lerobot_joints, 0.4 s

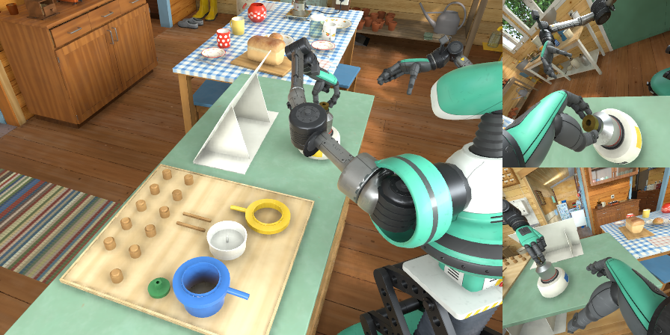R joints 76 40 -30 67 -78 80 -172, 636 -200 201, -28 71 -65, 92 39 4, 96, tips 15 -12 123, 21 106 124, 4 106 125, -13 107 122, -28 104 102. L joints 109 19 -78 45 118 -89 -66, 635 79 184, -1 1 -100, 8 100 1, 31, tips 19 -23 124, 24 -68 125, 5 -69 125, -10 -43 56, -22 -42 50. Torso joints 165. Base. Camera -385 715 858, 73 -27 -63, -35 -94 0
{"right_j1.pos": 75.6, "right_j2.pos": 40.4, "right_j3.pos": -30.4, "right_j4.pos": 67.0, "right_j5.pos": -78.3, "right_j6.pos": 80.3, "right_j7.pos": -172.2, "right_grip.pos": 100, "right_thumb_x.pos": 15.0, "right_thumb_y.pos": -12.0, "right_thumb_z.pos": 123.1, "right_index_x.pos": 21.1, "right_index_y.pos": 105.7, "right_index_z.pos": 124.2, "right_middle_x.pos": 4.0, "right_middle_y.pos": 106.2, "right_middle_z.pos": 125.3, "right_ring_x.pos": -12.5, "right_ring_y.pos": 106.7, "right_ring_z.pos": 121.6, "right_little_x.pos": -28.1, "right_little_y.pos": 104.4, "right_little_z.pos": 102.2, "left_j1.pos": 108.6, "left_j2.pos": 19.2, "left_j3.pos": -78.1, "left_j4.pos": 44.5, "left_j5.pos": 117.9, "left_j6.pos": -89.5, "left_j7.pos": -65.6, "left_grip.pos": 32, "left_thumb_x.pos": 18.7, "left_thumb_y.pos": -23.1, "left_thumb_z.pos": 124.4, "left_index_x.pos": 24.0, "left_index_y.pos": -68.2, "left_index_z.pos": 125.1, "left_middle_x.pos": 5.5, "left_middle_y.pos": -69.1, "left_middle_z.pos": 125.1, "left_ring_x.pos": -9.9, "left_ring_y.pos": -42.8, "left_ring_z.pos": 55.6, "left_little_x.pos": -22.0, "left_little_y.pos": -41.7, "left_little_z.pos": 50.4, "t1.pos": 165.4, "forward.pos": 0.0, "left.pos": 0.0, "turn_left.pos": 0.0}

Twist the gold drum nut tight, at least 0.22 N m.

{"right_j1.pos": 75.6, "right_j2.pos": 40.4, "right_j3.pos": -30.4, "right_j4.pos": 66.9, "right_j5.pos": -78.3, "right_j6.pos": 80.3, "right_j7.pos": -172.3, "right_grip.pos": 100, "right_thumb_x.pos": 14.9, "right_thumb_y.pos": -11.9, "right_thumb_z.pos": 123.1, "right_index_x.pos": 21.1, "right_index_y.pos": 105.6, "right_index_z.pos": 124.3, "right_middle_x.pos": 3.9, "right_middle_y.pos": 106.2, "right_middle_z.pos": 125.3, "right_ring_x.pos": -12.6, "right_ring_y.pos": 106.7, "right_ring_z.pos": 121.6, "right_little_x.pos": -28.2, "right_little_y.pos": 104.3, "right_little_z.pos": 102.2, "left_j1.pos": 113.2, "left_j2.pos": 34.9, "left_j3.pos": -87.6, "left_j4.pos": 76.5, "left_j5.pos": 102.8, "left_j6.pos": -63.9, "left_j7.pos": -10.6, "left_grip.pos": 42, "left_thumb_x.pos": 15.5, "left_thumb_y.pos": -19.0, "left_thumb_z.pos": 123.5, "left_index_x.pos": 24.0, "left_index_y.pos": -73.2, "left_index_z.pos": 125.1, "left_middle_x.pos": 5.5, "left_middle_y.pos": -74.1, "left_middle_z.pos": 125.1, "left_ring_x.pos": -9.9, "left_ring_y.pos": -41.8, "left_ring_z.pos": 59.8, "left_little_x.pos": -21.0, "left_little_y.pos": -38.7, "left_little_z.pos": 54.6, "t1.pos": 165.4, "forward.pos": 0.0, "left.pos": 0.0, "turn_left.pos": 0.0}
